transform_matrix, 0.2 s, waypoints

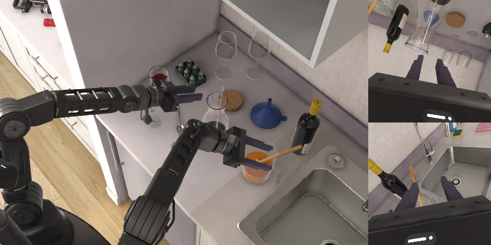R 663 -253 248, 57 -67 -48, -80 -59 -12, 55. L 681 66 273, 85 -32 -42, 28 95 -16, 32. Camera -24 -557 1527, 40 38 -84, 69 -73 -1
right matrix: 0.196 -0.799 0.568 0.663 -0.451 -0.588 -0.671 -0.253 0.871 -0.125 -0.476 0.248; gripper: 0.055
left matrix: -0.448 0.283 0.848 0.681 -0.013 0.946 -0.323 0.066 -0.894 -0.155 -0.420 0.273; gripper: 0.032

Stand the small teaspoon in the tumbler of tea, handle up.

right matrix: 0.196 -0.800 0.568 0.663 -0.453 -0.587 -0.671 -0.253 0.870 -0.126 -0.477 0.248
left matrix: -0.577 0.205 0.790 0.677 -0.056 0.956 -0.289 0.078 -0.815 -0.210 -0.540 0.261
